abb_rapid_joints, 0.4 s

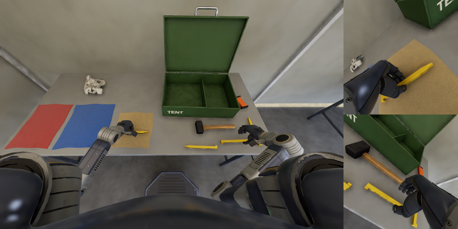R joints 86 3 -32 104 32 -85 -53, 351 -413 74, 0 0 -100, 100 5 0, 45, tips 15 17 125, 21 77 125, 4 77 125, -12 78 122, -27 79 109. L joints -71 -33 59 103 17 -50 18, 413 265 17, 0 0 -100, -100 1 0, 8, tips 15 -33 125, 22 -57 125, 5 -57 125, -12 -57 121, -28 -53 109. Torso joints 637. Base. Head 0 57. Camera 102 0 705, 54 0 -84, 0 -100 0
T_ROB_R: MoveAbsJ [86.2,2.7,-32.4,104.3,31.8,-84.8,-53.3], vmax, fine, tool0;
T_ROB_R: g_MoveTo 44.8;
T_ROB_R: Set_thumb [15.2,16.9,124.7];
T_ROB_R: Set_index [20.8,76.8,125.1];
T_ROB_R: Set_middle [4.2,76.7,125.3];
T_ROB_R: Set_ring [-12.2,77.6,121.6];
T_ROB_R: Set_little [-27.5,79.3,109.2];
T_ROB_L: MoveAbsJ [-71.4,-32.5,59.2,103.1,16.8,-49.7,18.2], vmax, fine, tool0;
T_ROB_L: g_MoveTo 8.5;
T_ROB_L: Set_thumb [14.8,-33.2,124.7];
T_ROB_L: Set_index [21.7,-56.5,125.5];
T_ROB_L: Set_middle [4.7,-56.7,125.2];
T_ROB_L: Set_ring [-12.4,-56.6,121.5];
T_ROB_L: Set_little [-28.0,-53.4,109.2];
Set_torso [637.1];
Set_base [0.0,0.0,0.0];
Set_head [0.0,57.1];

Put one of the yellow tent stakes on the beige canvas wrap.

T_ROB_R: Set_thumb [15.3,17.3,124.6];
T_ROB_R: Set_index [20.8,77.0,125.1];
T_ROB_R: Set_middle [4.2,76.6,125.3];
T_ROB_R: Set_ring [-12.3,77.4,121.6];
T_ROB_R: Set_little [-27.4,79.1,109.2];
T_ROB_L: MoveAbsJ [-71.4,-32.4,59.0,103.3,16.5,-49.9,18.3], vmax, fine, tool0;
T_ROB_L: g_MoveTo 7.2;
T_ROB_L: Set_thumb [14.8,-31.6,124.7];
T_ROB_L: Set_index [21.7,-56.6,125.5];
T_ROB_L: Set_middle [4.7,-57.3,125.2];
T_ROB_L: Set_ring [-12.4,-57.1,121.5];
T_ROB_L: Set_little [-27.9,-54.4,109.2];
Set_base [-0.2,-0.1,0.0];
Set_head [0.2,57.0];
